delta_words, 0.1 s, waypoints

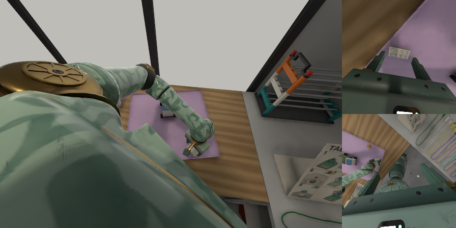R 346 163 71, 0 100 0, 68 0 -73, 110. L 116 635 219, 0 100 1, -60 -1 80, 73. Base. Head 47 56. Camera 684, 0 83 56, 100 0 0

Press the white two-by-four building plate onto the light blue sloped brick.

R right 0 tipaway 0 L right 0 B500500500 E505500
